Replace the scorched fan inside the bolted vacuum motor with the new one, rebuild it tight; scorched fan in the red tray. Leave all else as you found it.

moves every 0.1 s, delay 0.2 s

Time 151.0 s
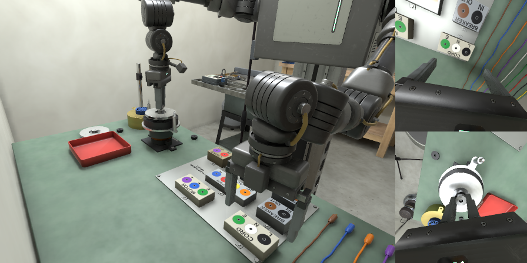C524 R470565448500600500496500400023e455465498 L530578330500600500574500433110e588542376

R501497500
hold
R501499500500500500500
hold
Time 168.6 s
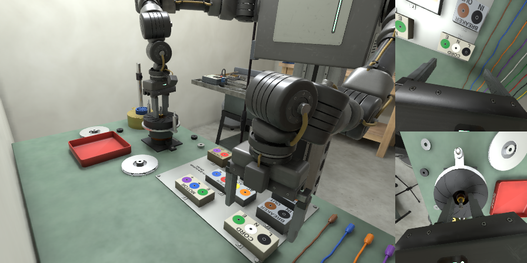C524 R470574448500600500437500423033e454475499 L529578330500600500574500433110e588542376

R500500500
hold
hold
R500498500
R500494500
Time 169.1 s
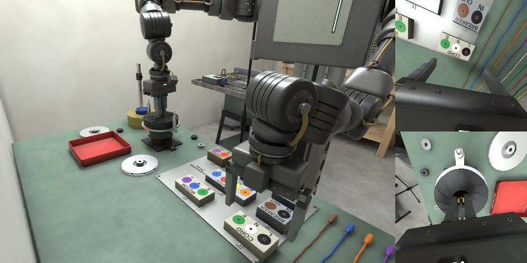C524 R470574448500600500437500423014e454475499 L530578330500600500574500433110e588542376

R500485500
R500476500
R500470500
R500468500
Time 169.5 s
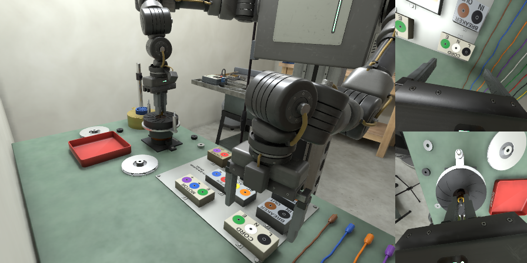C524 R470568448500600500437500423014e454472500 L529578330500600500574500433110e588542376

R493474502500507500500
R483487506500517500500e501491511
R474502509500530500500e500500513
R468514510500543500500e499509512
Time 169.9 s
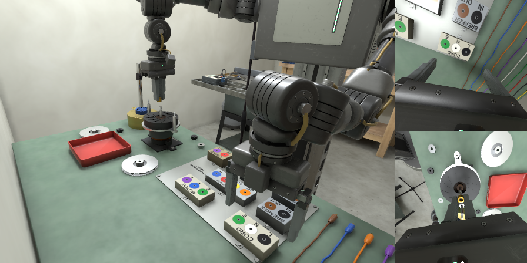C524 R467558449500600500428500430014e455466504 L530578330500600500574500433110e588542376

R468522511500551500500
R470525510500553500500
R472528509500553501500
R474530508500553501500
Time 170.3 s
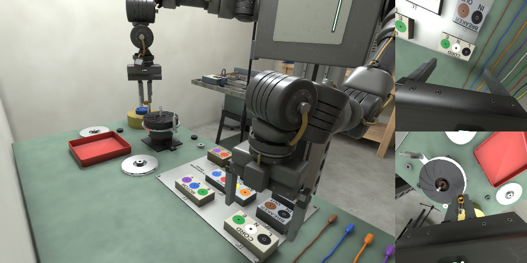C524 R454566453501600500400501492014e454472508 L529578330500600500574500433110e588541376

R477532507500553501500
R480534507500554500500e500522498
R483536506499554501500e500522496
R486537505500553501500
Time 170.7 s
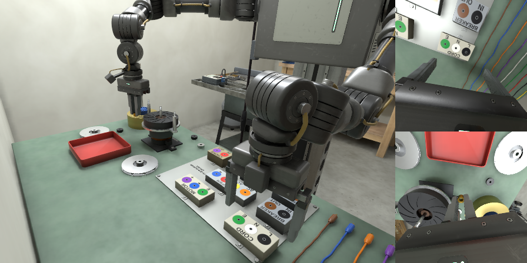C524 R444579456501600500424500565014e454481509 L530578330500600500574500433110e588541376

R491536503500547501500
R495532502500536500500
R498524501499522500500
R499515500500510501500
